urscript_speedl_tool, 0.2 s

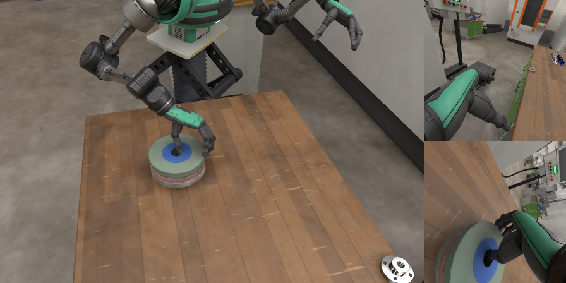R -53 624 646, 8 92 -40, 98 -1 18, 49, tips 15 17 125, 21 81 125, 5 82 125, -12 75 122, -28 76 109. L 377 466 972, -33 66 -67, -85 9 52, 96, tips 15 12 123, 21 -106 124, 4 -106 125, -13 -107 122, -28 -104 102. Camera 678, 0 67 74, 100 0 0

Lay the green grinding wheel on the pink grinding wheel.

speedl(in_tool([0.001, 0.000, 0.009, -0.02, 0.00, 0.01]), a=5) # right
rq_move(156) # right
set_thumb([0.004, -0.136, 0.037]) # right
set_index([0.004, 0.082, 0.012]) # right
set_middle([0.000, 0.049, 0.009]) # right
set_ring([0.000, 0.000, 0.000]) # right
set_little([0.000, 0.000, 0.000]) # right
speedl(in_tool([0.000, 0.000, 0.000, 0.00, 0.00, 0.00]), a=5) # left
rq_move(0) # left
set_thumb([0.000, 0.000, 0.000]) # left
set_index([0.000, 0.000, 0.000]) # left
set_middle([0.000, 0.000, 0.000]) # left
set_ring([0.000, 0.000, 0.000]) # left
set_little([0.000, 0.000, 0.000]) # left
